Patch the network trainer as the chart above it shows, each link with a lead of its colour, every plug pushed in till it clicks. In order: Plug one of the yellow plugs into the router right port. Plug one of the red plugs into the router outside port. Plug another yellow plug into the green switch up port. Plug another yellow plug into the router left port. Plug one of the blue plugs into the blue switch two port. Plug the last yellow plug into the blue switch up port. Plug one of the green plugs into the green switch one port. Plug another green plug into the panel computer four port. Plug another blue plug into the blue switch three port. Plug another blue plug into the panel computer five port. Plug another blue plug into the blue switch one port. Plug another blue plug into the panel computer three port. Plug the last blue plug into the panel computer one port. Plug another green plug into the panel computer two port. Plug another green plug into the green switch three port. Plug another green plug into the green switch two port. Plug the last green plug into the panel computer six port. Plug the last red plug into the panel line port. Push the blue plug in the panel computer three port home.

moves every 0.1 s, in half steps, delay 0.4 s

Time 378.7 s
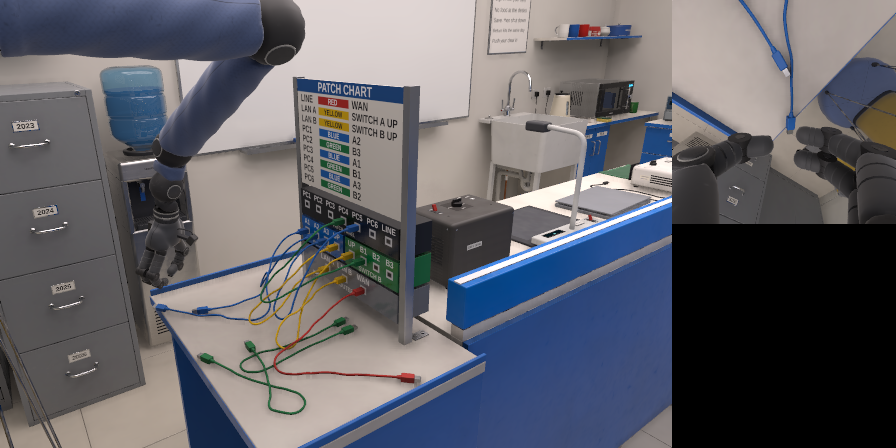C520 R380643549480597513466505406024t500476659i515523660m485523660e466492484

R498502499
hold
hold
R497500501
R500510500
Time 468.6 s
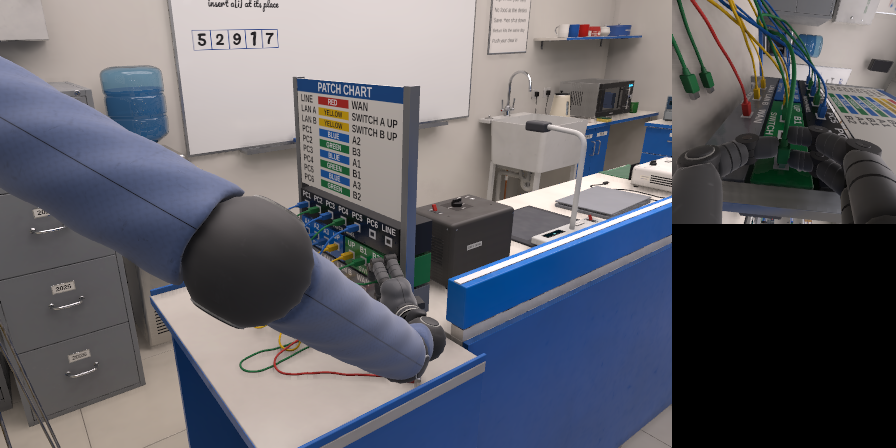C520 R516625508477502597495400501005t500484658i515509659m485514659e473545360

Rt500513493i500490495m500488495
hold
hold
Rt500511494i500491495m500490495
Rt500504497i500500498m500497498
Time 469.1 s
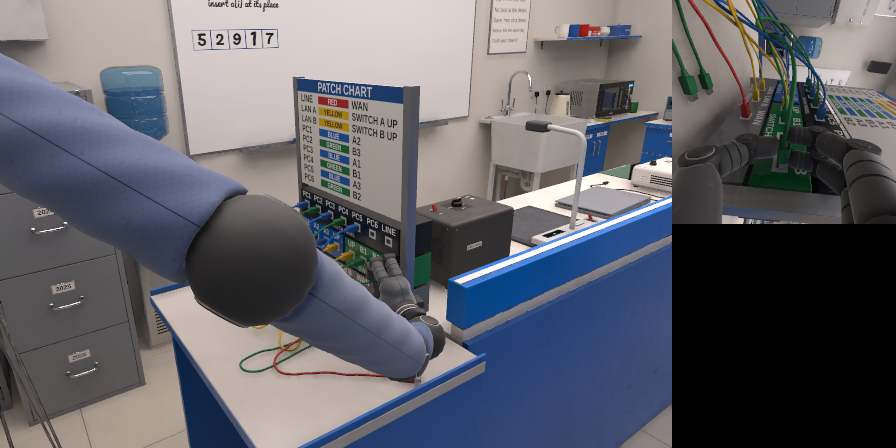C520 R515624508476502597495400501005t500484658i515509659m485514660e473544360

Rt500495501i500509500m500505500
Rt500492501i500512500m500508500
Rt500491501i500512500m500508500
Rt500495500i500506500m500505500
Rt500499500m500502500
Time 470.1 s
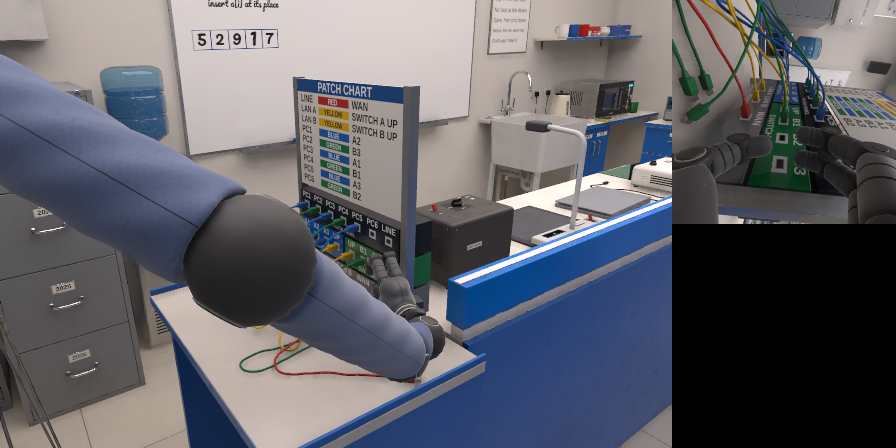C520 R515624507476502597495400500025t500475659i515523660m485523660e473544359

R501496498506494505500
R500498500508494506500
R502496501506496505500
R498498499504496502500
R498494499502498501500
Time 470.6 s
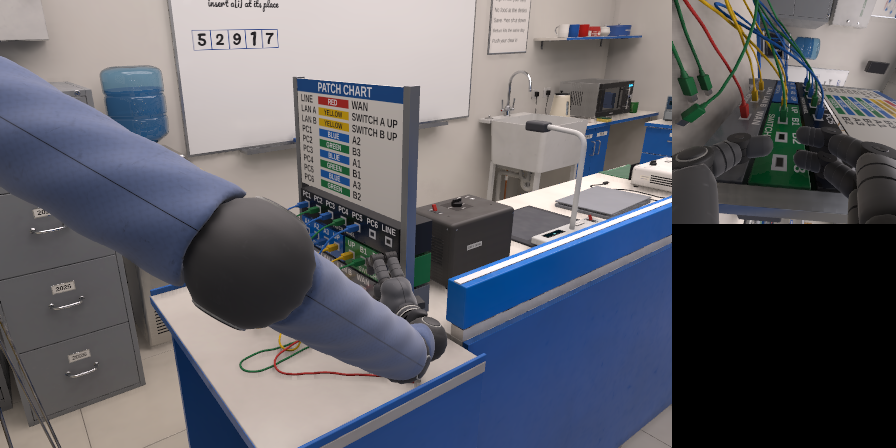C520 R515624507475500597497400499024t500476659i515523660m485523660e472545360

hold
hold
hold
R497498501t500506500i500496500m500495500
hold
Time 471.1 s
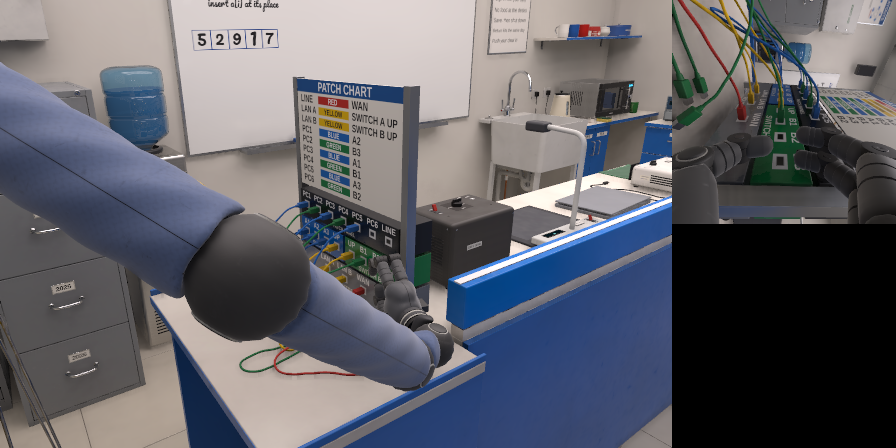C520 R516624507472495596500400495024t500476659i515523660m485523660e471550363

Ri500496500m500495500
Rt500503500i500496501m500495500
Rt500503500i500496501m500495500
Ri500495500m500495500
Rt500504500i500494500m500495500
Rt500504500i500495500m500495500
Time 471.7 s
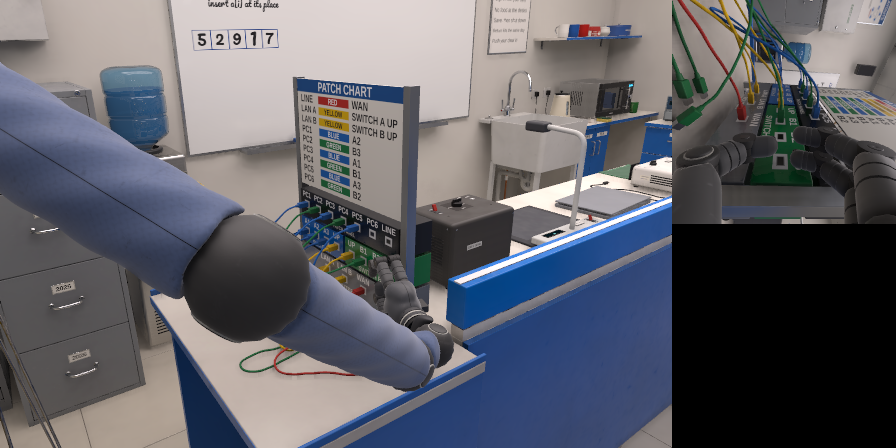C520 R516624507472495596500400495014t500481659i515519660m485518660e471550363

Rt500504500i500495500m500495500
Rt500504500i500494500m500496500
Rt500504500m500497500
Rt500502498i500498499m500498499
Rt500508494i500493496m500492496
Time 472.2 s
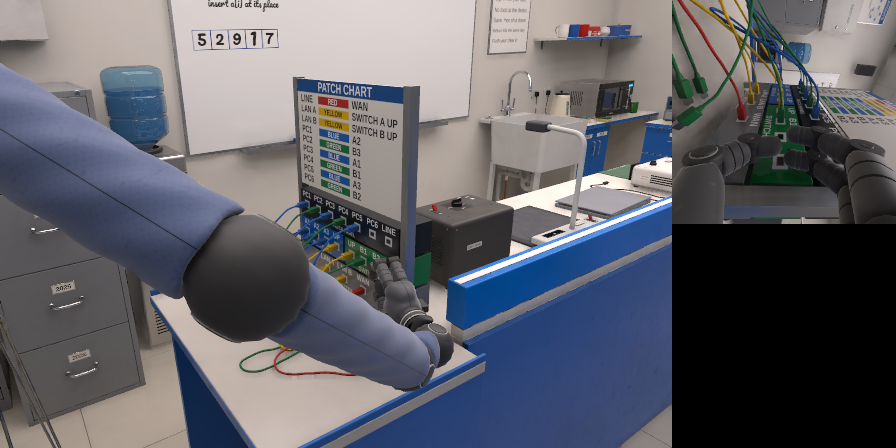C520 R516624507472495596500400495001t500487659i515511660m485510660e471550363

Rt500515489i500488492m500487492
Rt500518487i500485490m500485490
Rt500511494i500491495m500492495
Rt500505497i500496498m500497498
Rt500501500i500499500m500499500
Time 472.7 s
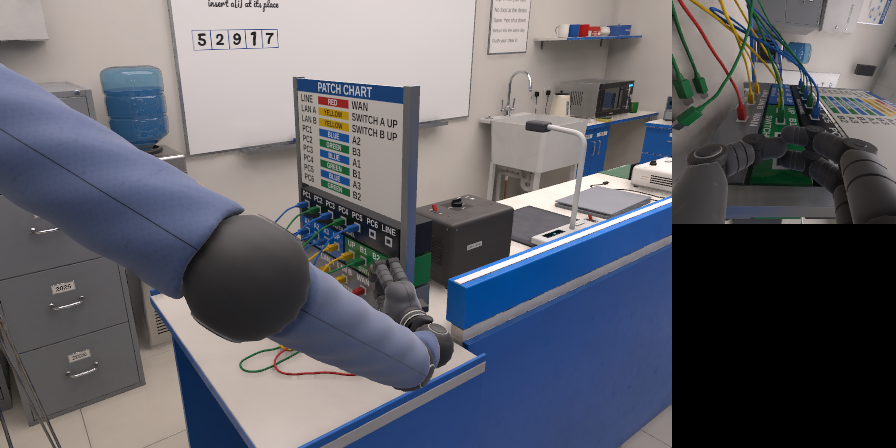C520 R516624507472495596500400495000t500493656i515505659m485504658e471550363

Rt500499500i500501500m500501500
Rt500498501i500502501m500502501
Rt500497501i500502501m500503501
Rm500502501
hold
R493496496i500502500m500501500
R486496491t500494501i500507501m500507501
R475500483497502501500t500488502i500513501m500512501
R465504476496504505500t500488501i500513500m500513500
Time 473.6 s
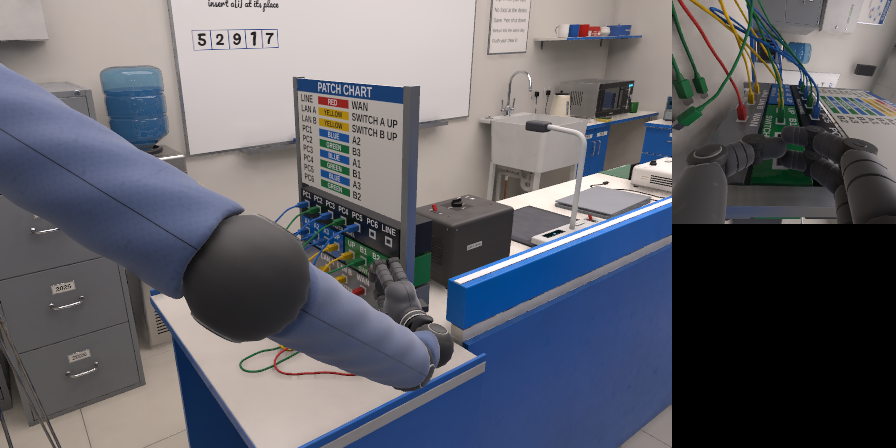C520 R516624507472495596500400495000t500491657i515506659m485507659e471550363

R461506474490510511500m500508500e493480459
R459512480481518520500t500497500i500503500
R460516485474524525500
R465520490472526526500
R471522495471524528500
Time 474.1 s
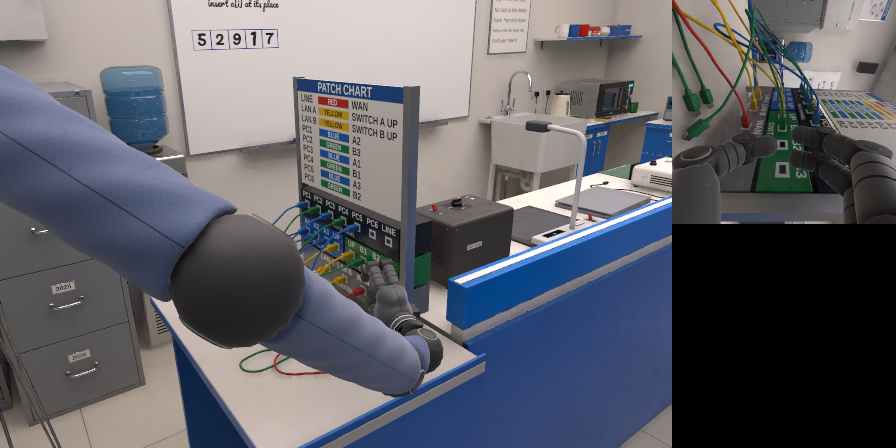C520 R510625503474497597503400498017t500479659i515519660m485519660e470548357

R476524499471524528500
R479524506471526528500
R484524510472526526500e504482493
R486526515473524527500
R489526519473524529500
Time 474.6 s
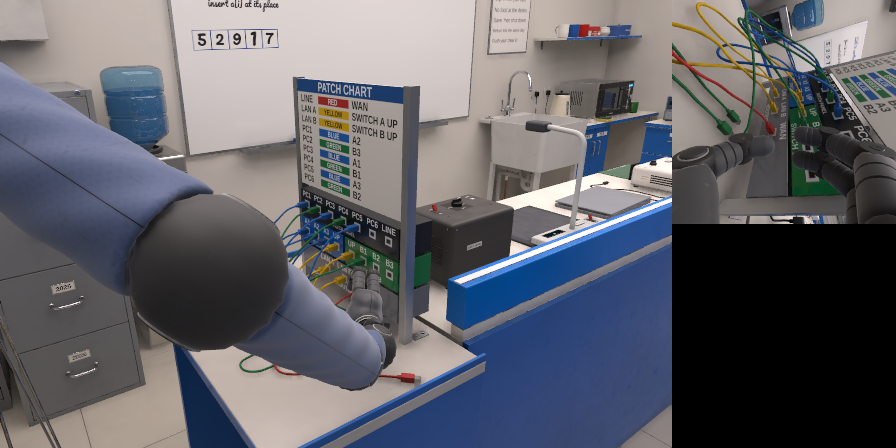C520 R502632500494517598529406518020t500478659i515520660m485521660e468539343

R489528522473524524500
R492524525477520520500
R495522524484514514500
R499518520492506507500
R499514515496502503500
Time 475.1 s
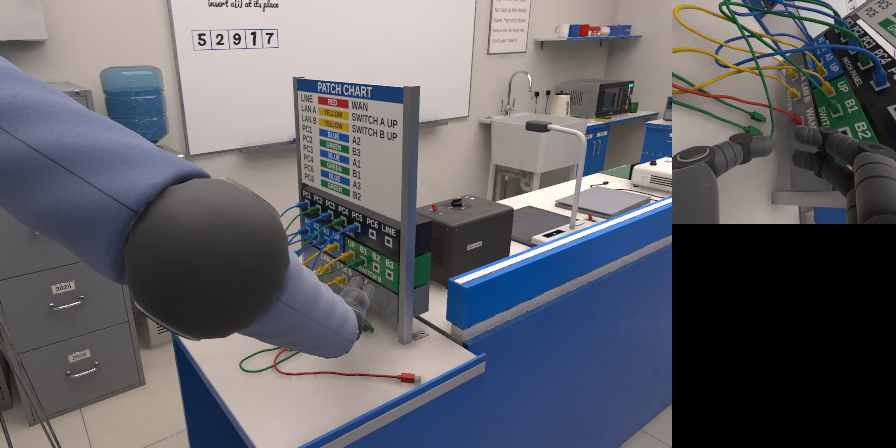C520 R500640503509541591557423529020t500478659i515520660m485521660e468535342

R498506513
R498502508
hold
hold
hold
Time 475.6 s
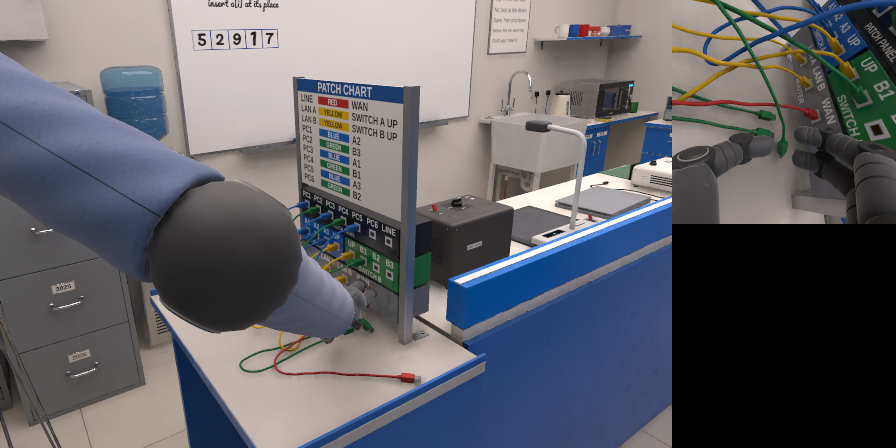C520 R499647508512551585567432531020t500478659i515520660m485521660e470538347

R499500506
R500506513e506504519
R502510523
R504514529
R503518530
R504516529
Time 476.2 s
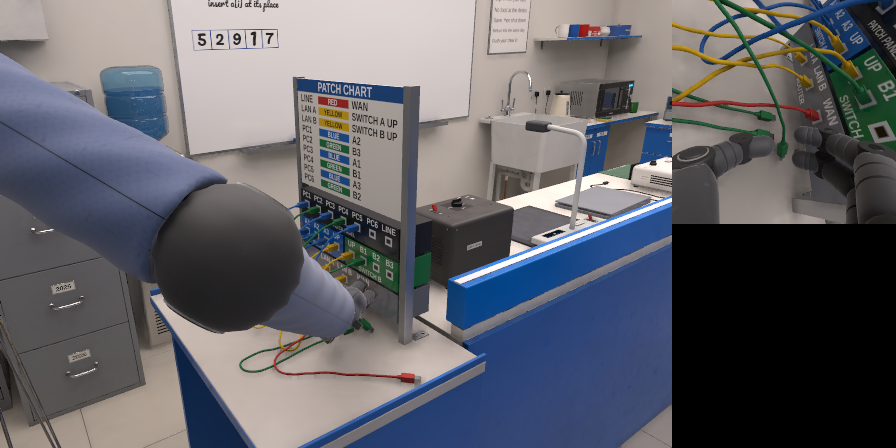C520 R500647510512551585566432531020t500478659i515520660m485521660e470539349

R501512525
R502508519
R500504513
R500502509
hold
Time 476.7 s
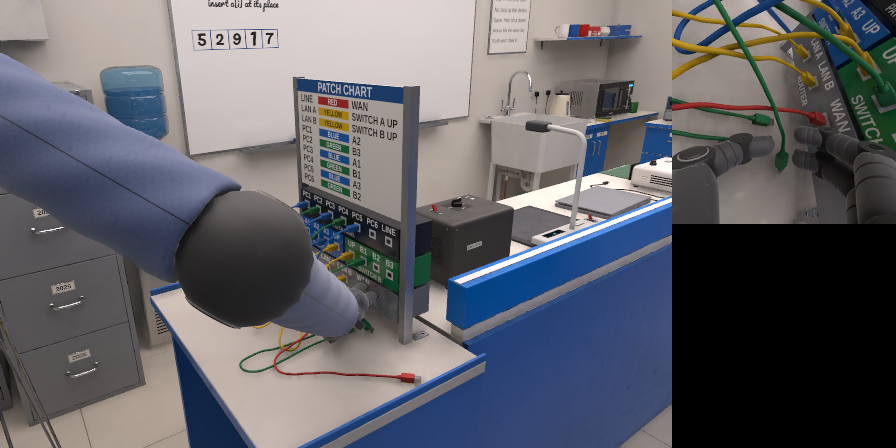C520 R501652517512551585566432531020t500478659i515520660m485521660e472542356

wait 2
Rt500507500i500495500m500495500
R497498501
Ri500495500m500495500
Rt500504500i500495500m500495500
Ri500495500m500495500
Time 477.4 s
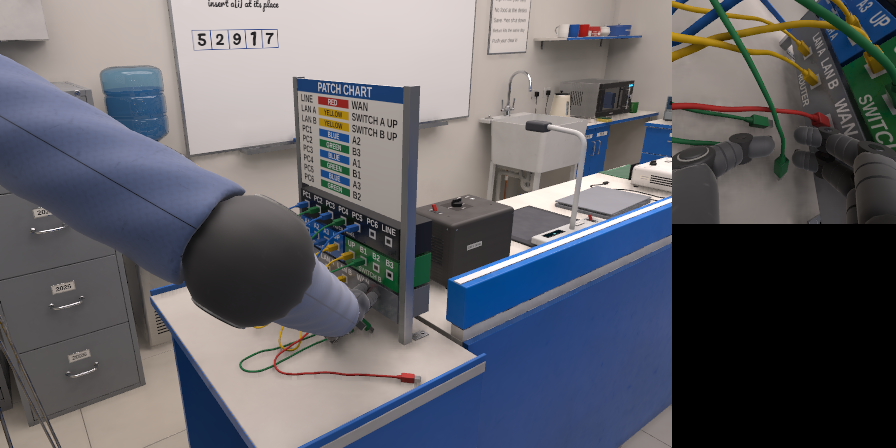C520 R502654520512551585566432531020t500478659i515520660m485521660e472544360

R497496501t500503500i500495500m500495500
Rt500504500i500495500m500495500
Rt500504500i500495500m500495500
Rt500505500i500495500m500500499
Rt500501499i500494499
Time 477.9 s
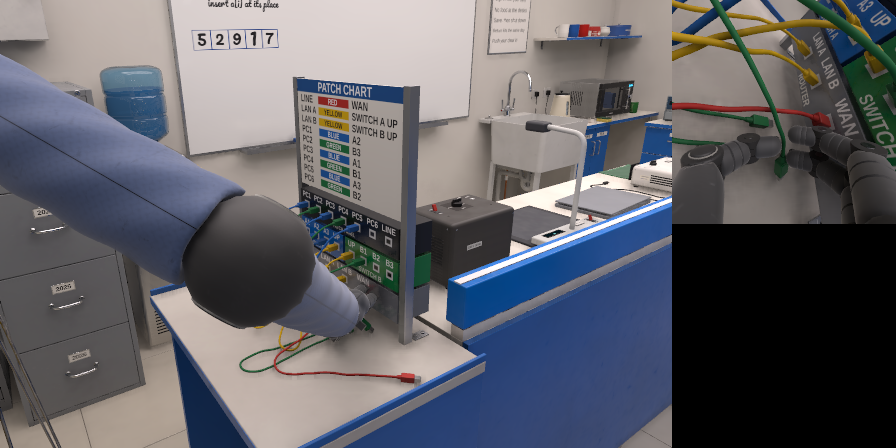C520 R502654520512551585566432531004t500486659i515513660m485513660e472545360

Rt500501498i500498498m500498499
Rt500506496i500495497m500494498
Rt500511493i500492495m500490496
Rt500514491i500489493m500489494
Rt500512492i500490494
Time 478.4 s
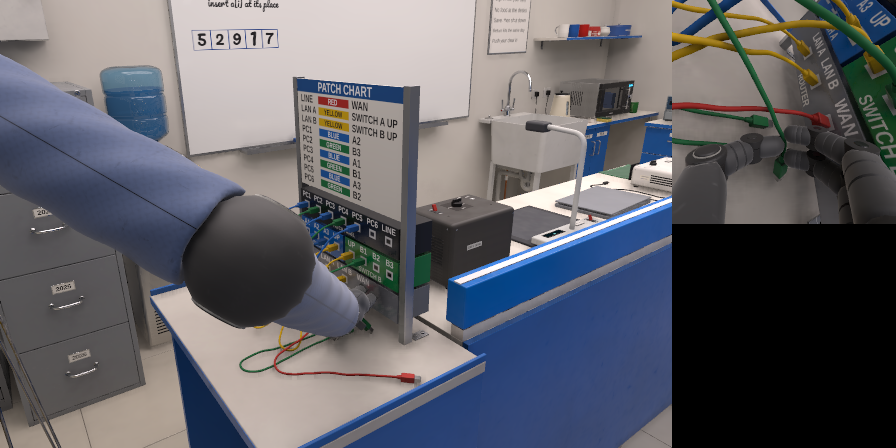C520 R502654520512551585566432531000t500488660i515509662m485511660e472545360

R497498501
hold
hold
R495496493
R492494485
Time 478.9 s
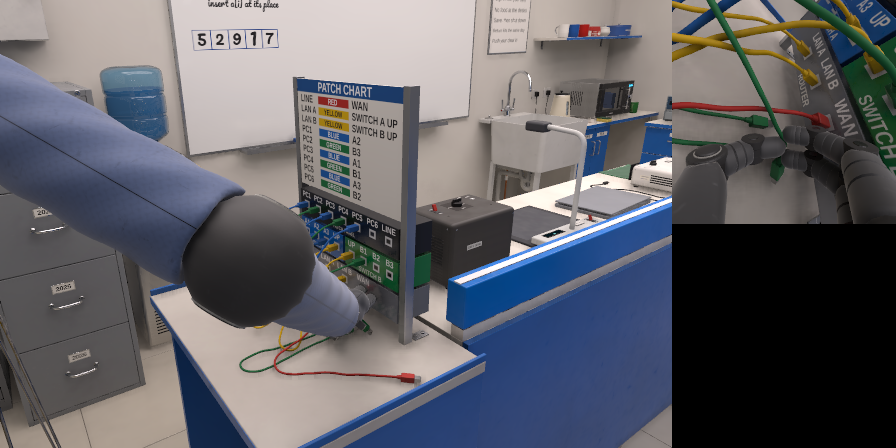C520 R502654520512551585566432531000t500490658i515507660m485507659e472544360

R486492473496498500500
R484492468489496499500
R484494465479492498500
R485496466470488499500t500510494i500492496m500493497e523448502
R486494469462486499500i500491495
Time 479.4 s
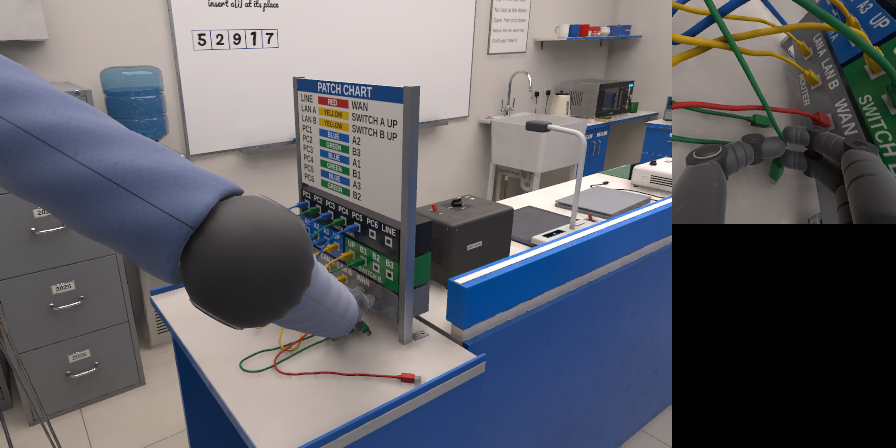C520 R501654518512551585566432531000t500490658i515507660m485507659e472544358

R489496472461486499500t500511493m500492496
R491496473461486499500i500490495
R491498473460484500500
R490498475458484500500
R490500475458486500500e530464566
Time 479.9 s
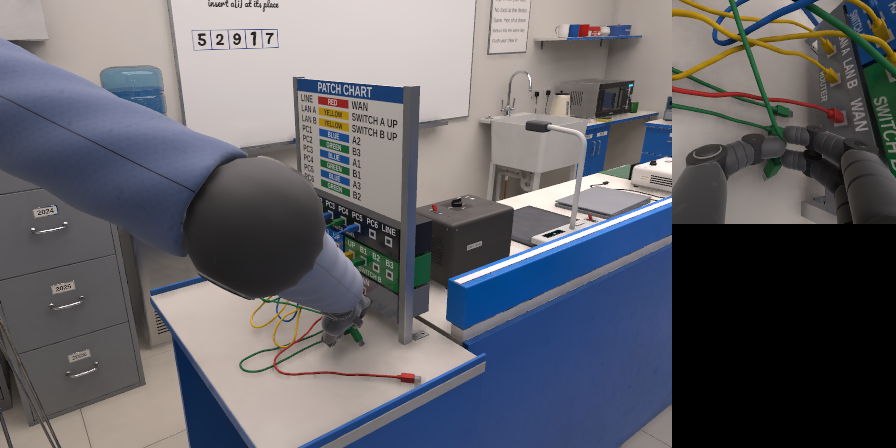C520 R498653509507567574562439550000t500490658i515507660m485507659e476533356

R491502473458486500500e530464575
R492504471461486499500
R493506474467488499500m500492496
R494508477474490498500
R494510484485494499500
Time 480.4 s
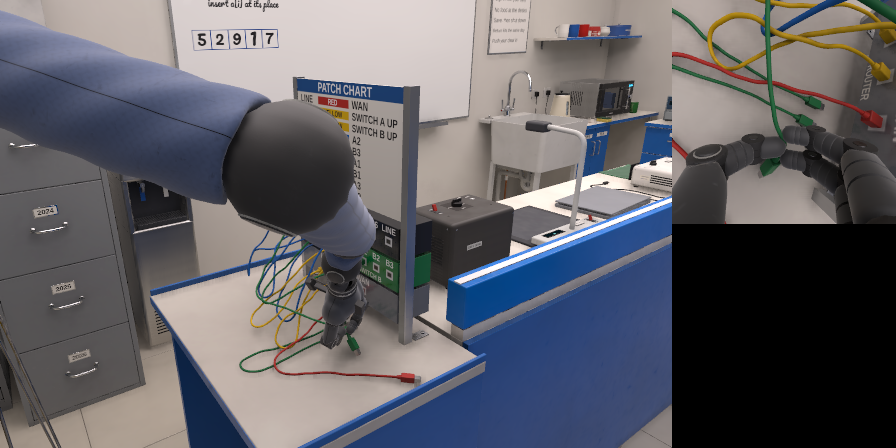C520 R496654501500588547553460575000t500490658i515507660m485506659e482523367

R495510491i500490494
Ri500491495m500493497
R496498498498500499500t500507496i500494497m500496498
Rt500505497i500495498m500497499
R497498501
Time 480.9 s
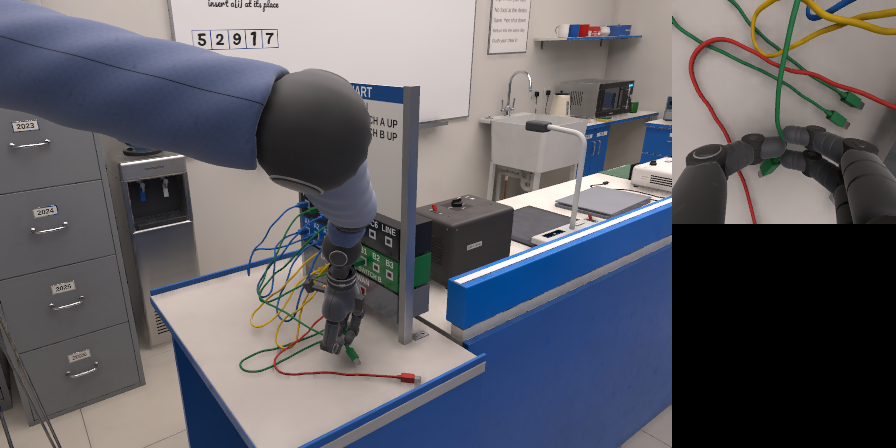C520 R494657494497597524545480587000t500490659i515507660m485506659e486519379

Ri500495497
hold
hold
Rt500504497i500497498m500499499
Rt500496499i500505499m500506500
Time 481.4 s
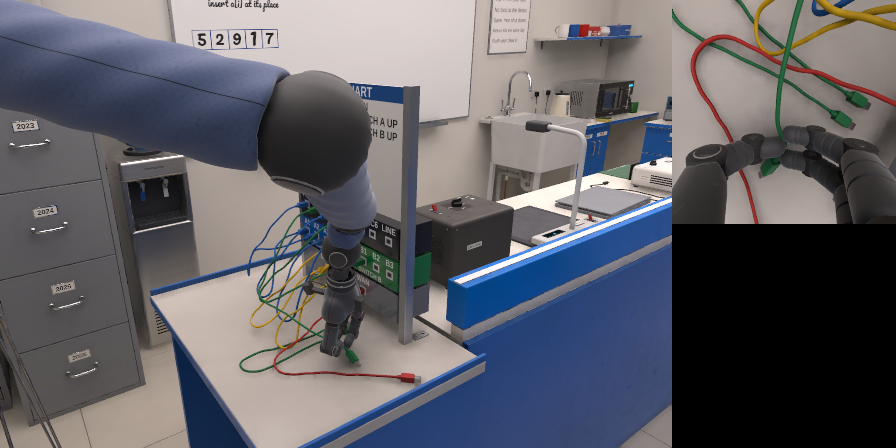C520 R494658493497597523545481587000t500490659i515507660m485506659e486519380

Rt500488500i500513500m500514501
Rt500486500i500515500m500516501
Rt500489501i500512500
Rt500495500i500506500
hold
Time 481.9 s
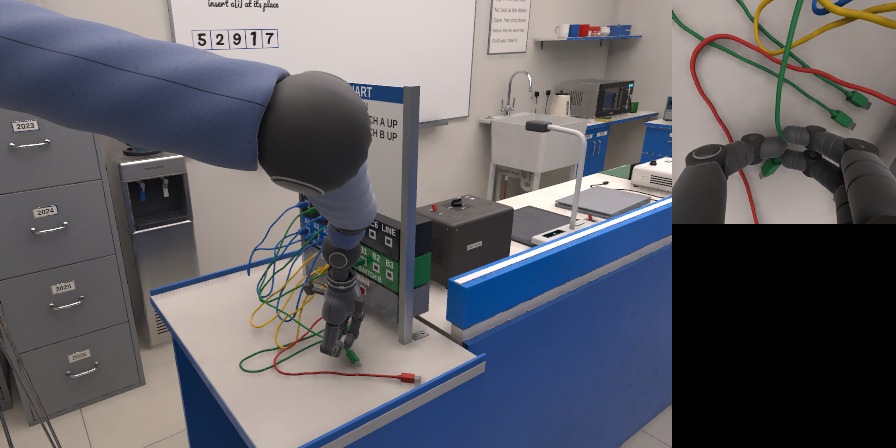C520 R494659493497597523545481587000t500489658i515508660m485508659e486520380

hold
hold
hold
hold
hold
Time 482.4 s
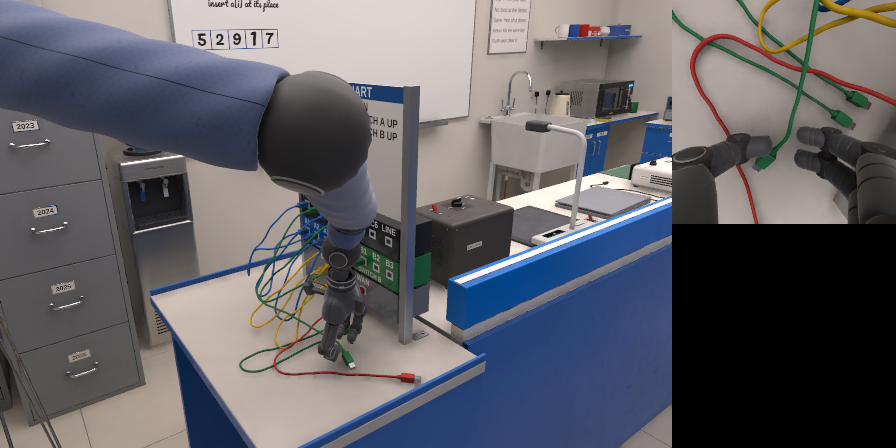C520 R494659493497597523545481587026t500475658i515524660m485524660e486519380

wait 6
R497494501
R498492499
R499486497
R497480496
R502474492
R510472485
R517476479
R517486479e500488487
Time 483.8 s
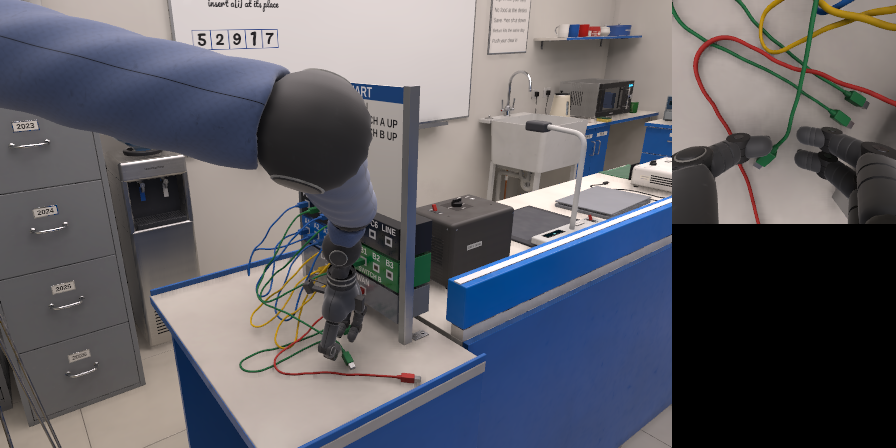C520 R494657493497597523545481587026t500475659i515524660m485524660e486519379

R512494484
hold
hold
hold
R497498501499508502500t500501500i500499500m500499500
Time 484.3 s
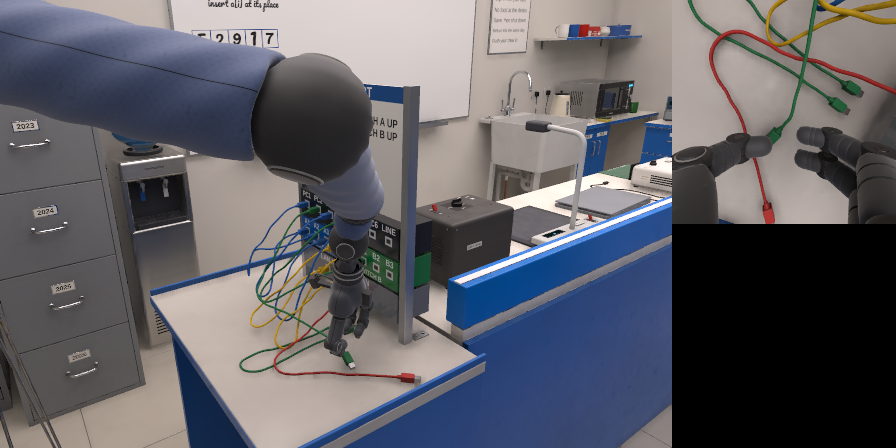C520 R498652488497597523545481587026t500475659i515524660m485524660e486515375

R496498498496518505500
R495500497493528505500
R495500497492534507500
R495502497492536507500
R496502498491538509500e501508516
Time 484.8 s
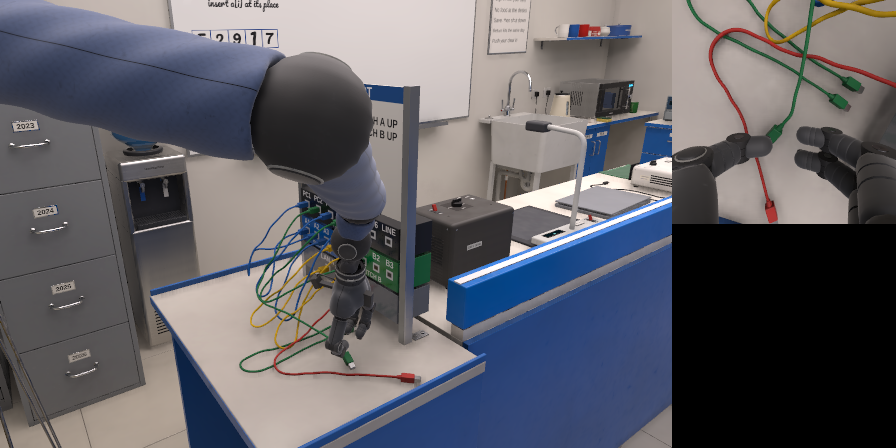C520 R498652488497597522549482585025t500475658i515523660m485523660e486515374

R498502499491538509500
R498502499492536507500
R496502498495532506500
R496500498495526506500
R496500498496516505500
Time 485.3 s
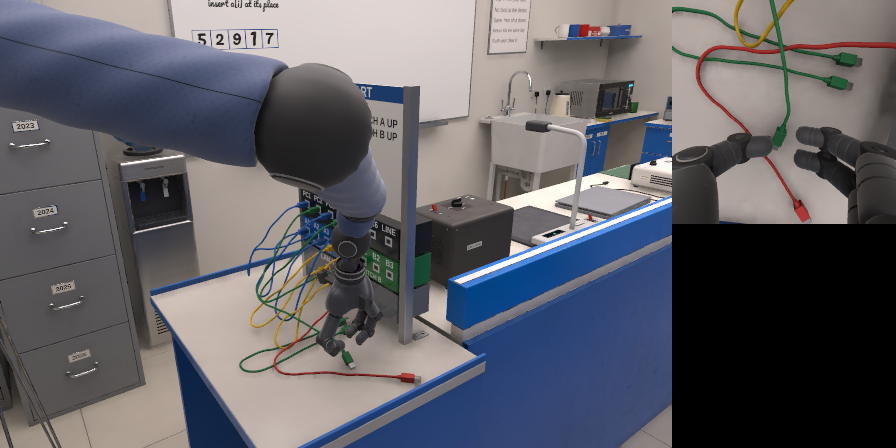C520 R498653487496599516575492566024t500476659i515523660m485523660e486518377

R496502500497510501500
hold
hold
hold
R496502500
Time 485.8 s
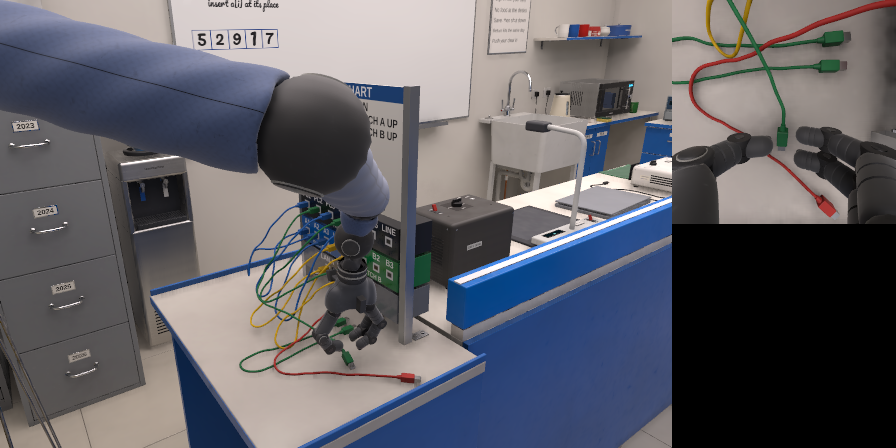C520 R498655486494599512588500547024t500476659i515523660m485523660e486520380

R495510502502500501500
R494518504503500504500
R494520504505502504500e498510504
R494518504e498510504
R496514505
R496510505
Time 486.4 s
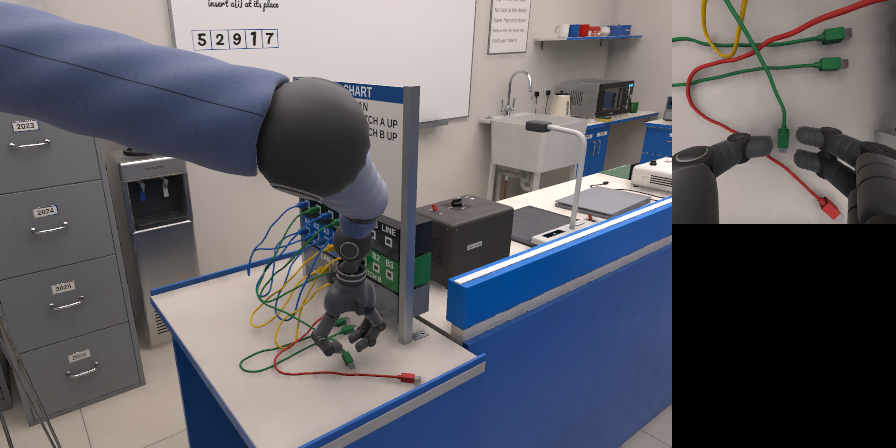C520 R497656486494599513589500546024t500476659i515523660m485523660e486521380

R495506502
R496504500
hold
hold
hold
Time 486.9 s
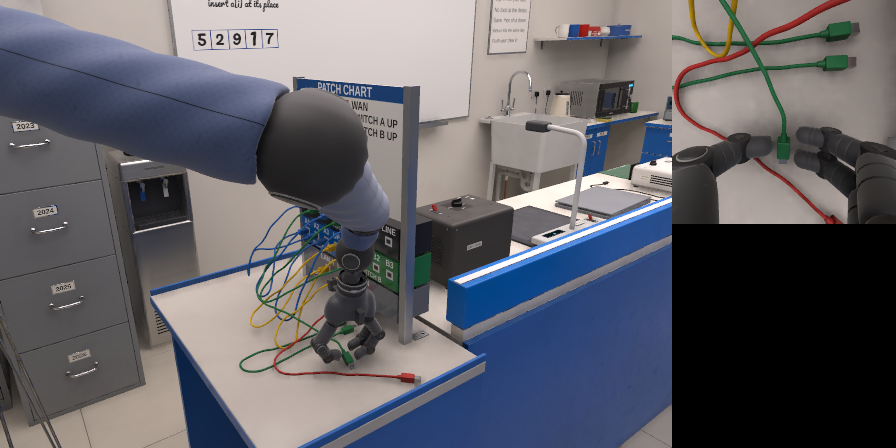C520 R497661488492599515589501545024t500476659i515523660m485523660e486524381

hold
R499496502t500505500i500495500m500495500
hold
R499496502i500495500m500495500
Rt500503500i500495500m500495500
R497496501t500503500i500495500m500495500
R497496501t500498500i500495500m500500499
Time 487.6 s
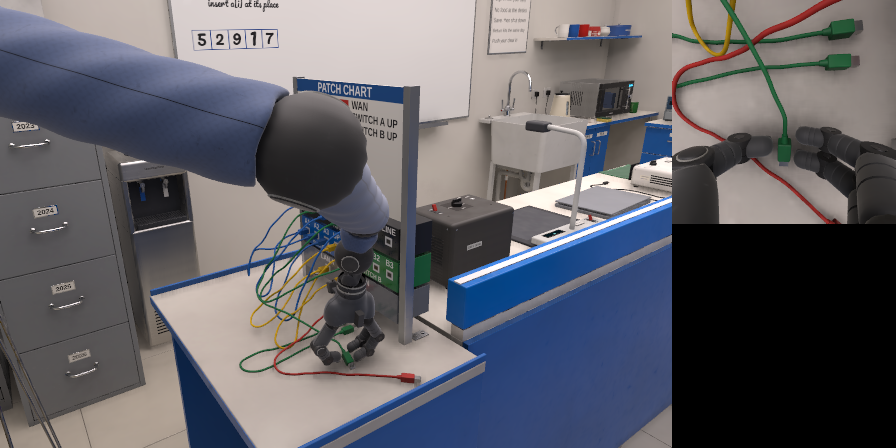C520 R497662488492599515589501545022t500477659i515522660m485522660e485524381

Ri500495500
Ri500495500
Ri500495500
Rt500504499i500499499m500499500
Rt500509496i500497497m500495498
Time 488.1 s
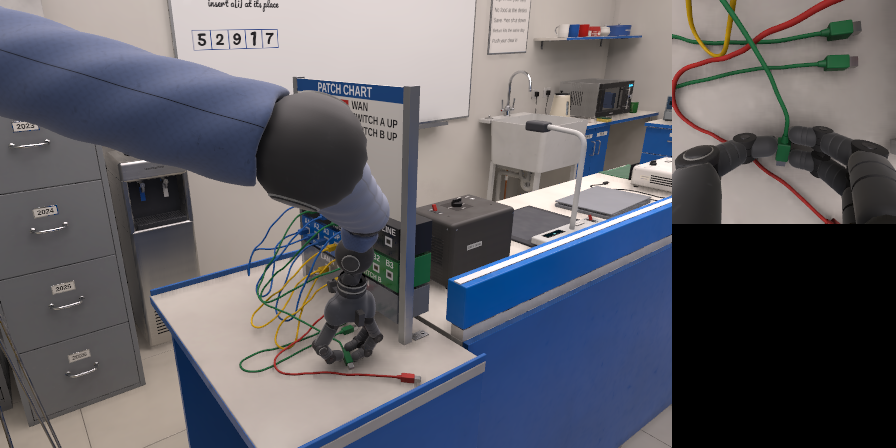C520 R497662488492599515589501545011t500481659i515514660m485516661e485524382

Rt500513494i500493495m500491496
Rt500512494i500491495m500490496
Ri500490495
hold
Rt500512494
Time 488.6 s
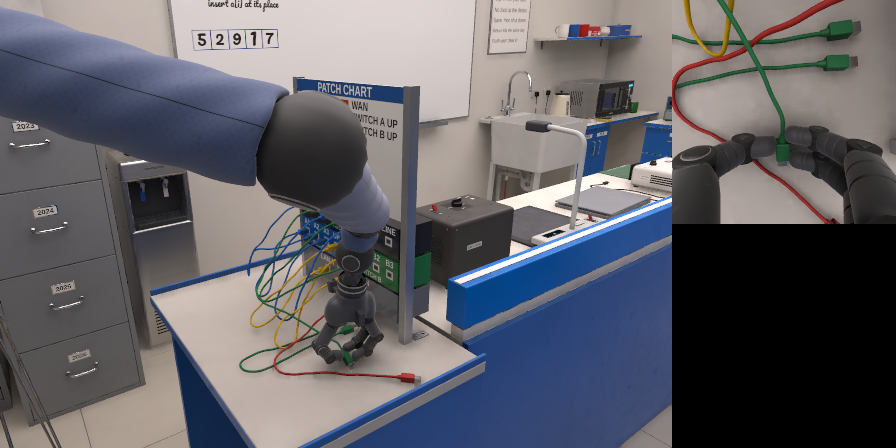C520 R497662488492599515589501545009t500481658i515510660m485517659e486524382

Rm500490496
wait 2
R496488498t500517490i500485492m500486493
R495478497t500518489i500484491m500485492
R494464495501498498500t500519488m500485492
R491452491501492498500i500484491m500485492
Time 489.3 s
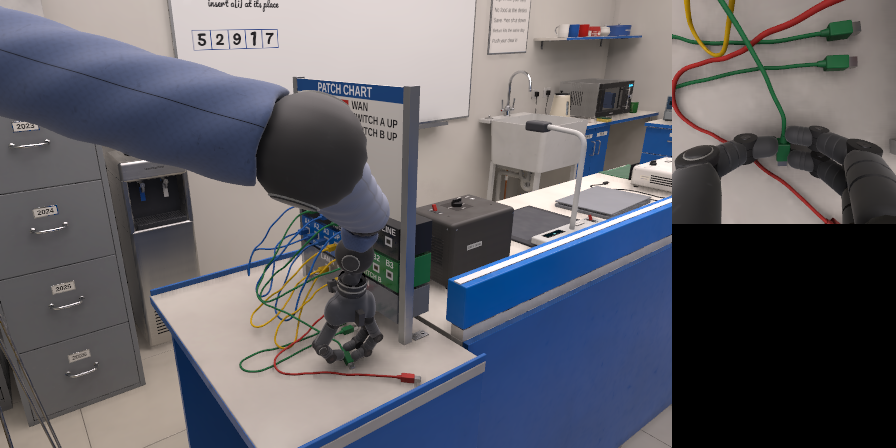C520 R497662488492599515589501545007t500483658i515510660m485515660e486524382

R491442491502478492500e504464478
R488436492503464488500e505460480
R487434494505452485500e503458475
R487436494504444482500e502462477
R487440496502440481500e502462481
